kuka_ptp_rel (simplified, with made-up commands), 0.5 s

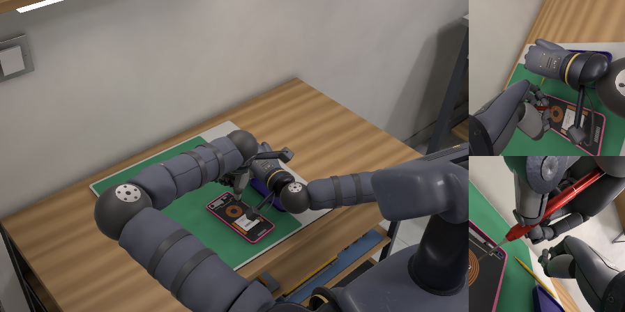R joints 68 18 -91 89 -21 -64 82, 688 13 836, 77 -5 -64, 62 31 72, 0, tips 35 65 102, 21 42 64, 5 40 64, -10 38 59, -22 38 55. L joints 103 31 -107 100 76 -65 54, 560 88 851, -16 12 -98, -94 30 19, 0, tips 17 -36 107, 19 -57 108, 6 -45 63, -11 -43 56, -22 -42 51. Torso joints 561. Base. Camera -283 470 1796, 69 -31 -66, -39 -92 2

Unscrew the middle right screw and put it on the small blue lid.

R: PTP_REL {A1 0.14, A2 0.01, A3 0.06, A4 0.11, A5 0.20, A6 -0.05, A7 -0.16}
L: PTP_REL {A1 -6.56, A2 2.22, A3 8.01, A4 -9.69, A5 24.18, A6 4.15, A7 -70.49}
SET_torso({t1 -1.5})
